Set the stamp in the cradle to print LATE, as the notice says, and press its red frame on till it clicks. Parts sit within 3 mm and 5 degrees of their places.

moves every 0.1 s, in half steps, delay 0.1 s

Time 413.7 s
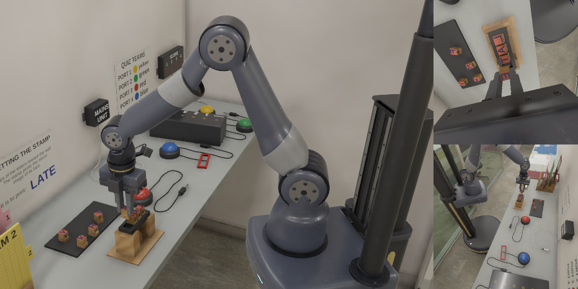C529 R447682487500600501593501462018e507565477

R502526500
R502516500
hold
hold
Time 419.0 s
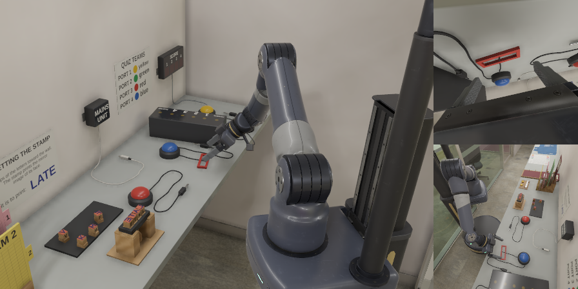C529 R499702607430571510486500401110e546596548

R498498498
hold
R498498496
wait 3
R487514507
R478530516
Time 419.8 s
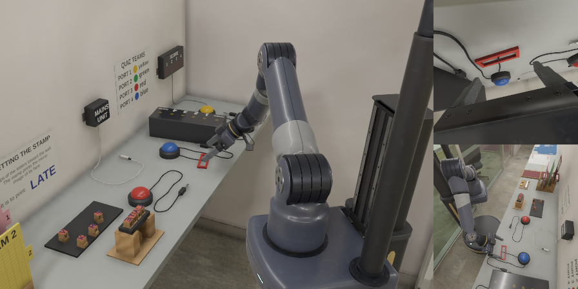C529 R499702607430571510486500401110e546596548

R478538514
R483536506
R490530501
R496522500
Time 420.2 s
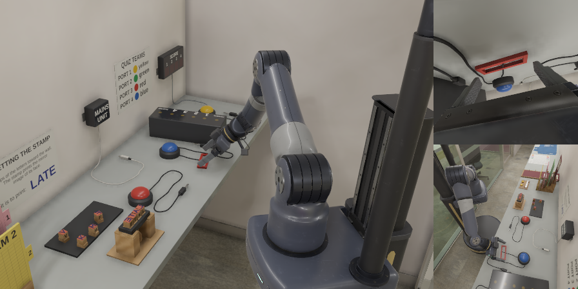C529 R494710610430571510486500401110e543603551

R500510500
hold
hold
R500502498500502500460
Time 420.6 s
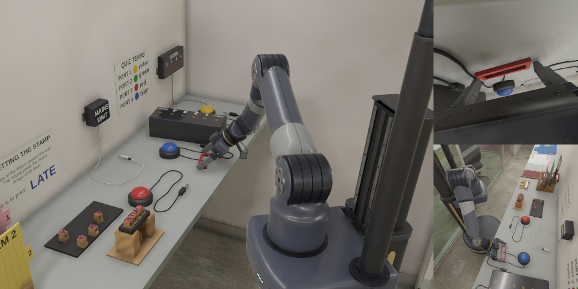C529 R494712610430570510486500401110e543605552

R500502498500502500460
R500502498498500498460
R500502498498500498460
R500502498500500500490
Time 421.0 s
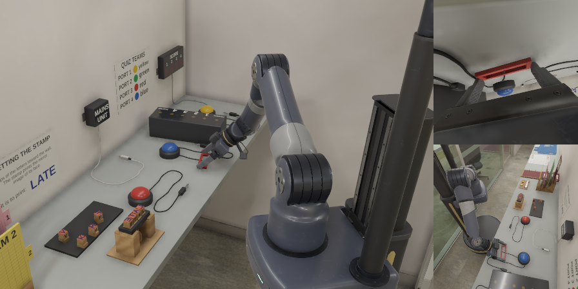C529 R494712610430570510486500401097e542605552

R500502498500500500490
R500502498498500500490
hold
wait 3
R500478498500502498500
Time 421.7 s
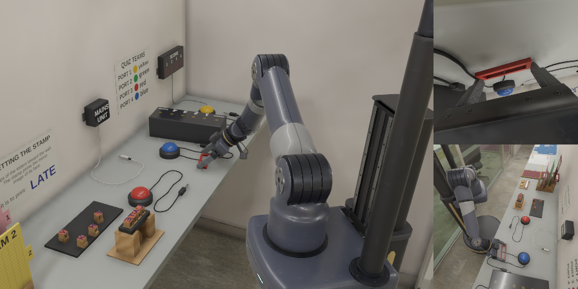C529 R494712610430570510486500401097e543605552

R500452498502504496500
R500424496505508494500
R501408492507510495500
R499400488509510495500
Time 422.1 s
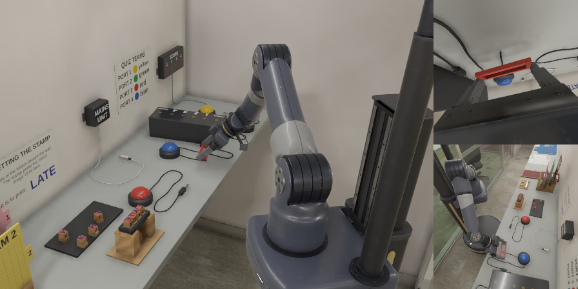C529 R494703610432572514482502402097e542597548

R500404482509512495500
R500408468507514495500
R501418452503512494500
R502448428497510492500
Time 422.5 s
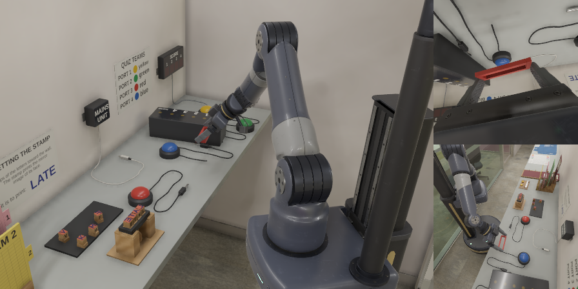C529 R494680605437573526472509404097e542578534

R502478412493510491500
R501494416491510493500
R501498432493506493500
R502500460
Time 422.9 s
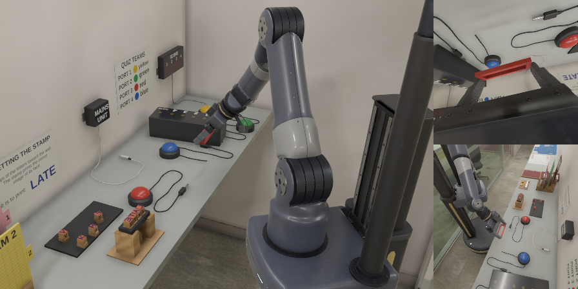C529 R495675588443578527465507407097e542567520

hold
R500500500498500500500
hold
hold
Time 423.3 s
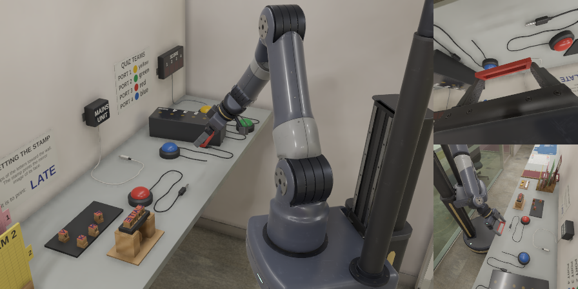C529 R495675585445579526465506407097e542565517

hold
hold
R500500500
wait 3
B502502500
B508507500
B516514500
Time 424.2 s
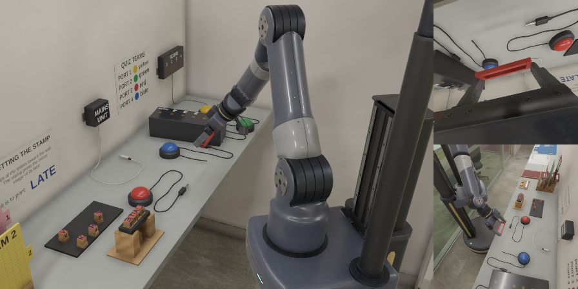C529 R495676584444579525465505407097e542565517

B524522499
B531528499
B537534499
B543539499
